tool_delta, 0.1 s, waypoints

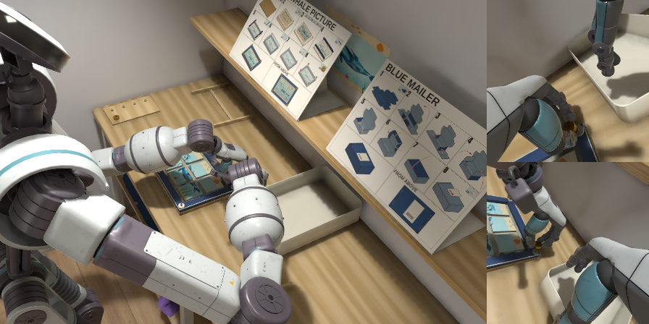R 88 1208 1118, -1 100 0, 41 0 91, 110, tips 22 -7 153, 34 123 155, 9 123 155. L 31 1269 1275, 0 100 0, -86 0 -51, 14, tips 21 -40 153, 34 -76 154, 9 -74 154. Base. Camera 1342, 4 68 73, 100 -5 0

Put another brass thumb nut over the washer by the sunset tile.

R501500500499500498499t500500500i500500500m501499501 L507502504500500500487t502489497i499507498m500504499 B500500500
